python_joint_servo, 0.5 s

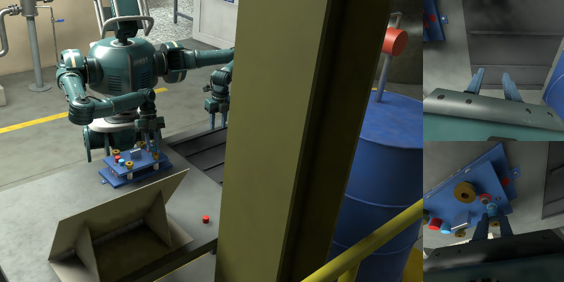R joints 86 5 -99 123 -121 97 118, 323 35 88, 43 0 -90, -1 100 0, 22. L joints 119 71 -114 123 -80 88 -126, 363 299 167, -1 0 -100, -6 100 0, 41. Torso joints 412. Base. Camera 1831 -435 1041, -78 38 -50, 40 91 6
right.servo_j([1.505, 0.083, -1.734, 2.148, -2.112, 1.685, 2.066])
right.gripper.move(0.022)
left.servo_j([2.070, 1.240, -1.985, 2.154, -1.404, 1.543, -2.208])
left.gripper.move(0.041)
torso.move(0.412)
base.move(0.000, 0.000, 0.000)

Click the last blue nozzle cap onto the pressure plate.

right.servo_j([1.479, 0.081, -1.770, 2.135, -2.152, 1.666, 2.071])
right.gripper.move(0.011)
left.servo_j([2.069, 1.239, -1.985, 2.151, -1.404, 1.542, -2.209])
